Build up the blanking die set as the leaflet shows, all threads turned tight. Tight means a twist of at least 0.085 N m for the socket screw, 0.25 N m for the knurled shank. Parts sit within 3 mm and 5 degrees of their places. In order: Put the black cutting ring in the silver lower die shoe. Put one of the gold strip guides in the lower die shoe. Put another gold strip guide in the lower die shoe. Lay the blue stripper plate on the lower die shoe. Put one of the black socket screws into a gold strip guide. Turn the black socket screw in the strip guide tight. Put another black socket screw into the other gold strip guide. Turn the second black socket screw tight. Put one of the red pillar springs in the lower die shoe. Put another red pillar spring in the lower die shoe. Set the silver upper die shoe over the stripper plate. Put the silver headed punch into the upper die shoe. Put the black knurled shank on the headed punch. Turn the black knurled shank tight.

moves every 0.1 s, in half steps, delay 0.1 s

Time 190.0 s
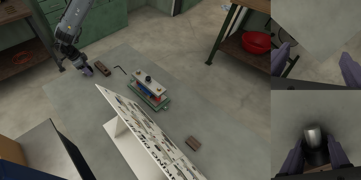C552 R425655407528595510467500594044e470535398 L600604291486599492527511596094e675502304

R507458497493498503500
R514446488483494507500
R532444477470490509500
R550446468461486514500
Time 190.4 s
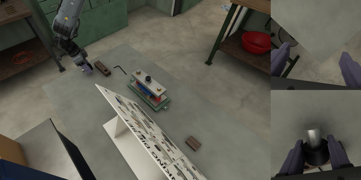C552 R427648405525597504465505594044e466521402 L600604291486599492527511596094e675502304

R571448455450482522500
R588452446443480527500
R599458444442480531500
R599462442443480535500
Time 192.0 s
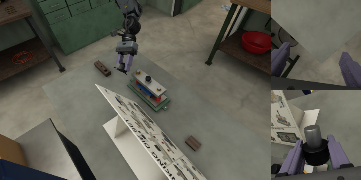C552 R479623375477554419417532545044e467521414 L600604291486599492527511596094e675502304

R520492489490500508500e512516537
R535486484485500518500e525532565
R555478475477498528500e546552597
R573470466469500541500e577580619
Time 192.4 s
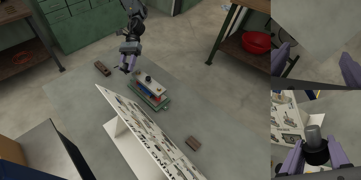C552 R483621372473546415414528542044e470525423 L600604291486599492527511596094e675502304

R584466460463502548500e608602618
R586478460464504546500e627610597
R573496466471504540500e630600569
R547512476481504525500e601572538
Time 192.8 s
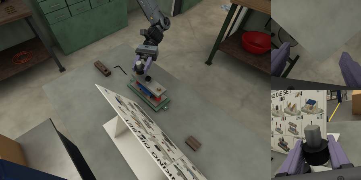C552 R500615365462513409408508539044e492545447 L600604291486599492527511596094e675502304

R523520486490502510500e564542517
R507514493e529518507
hold
R500500500
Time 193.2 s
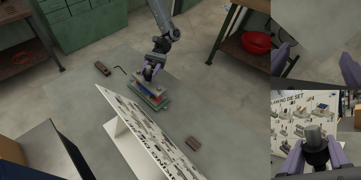C552 R507618361459500409409500541044e508556452 L600604291486599492527511596094e675502304

hold
R500504500500500502500
R500520500e521512506
R502532502e537518510
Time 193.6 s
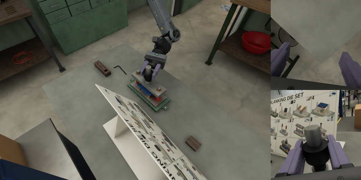C552 R507619361459500409409499541044e508556452 L600604291486599492527511596094e675502304

R502530502e535516508
R500522500e524510504
R498510498e512504502
hold
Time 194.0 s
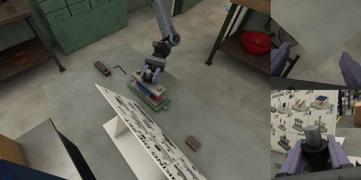C552 R507625362459500409409500541044e515560454 L600604291486599492527511596094e675502304

hold
R498504500500500498516
hold
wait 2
R500502498
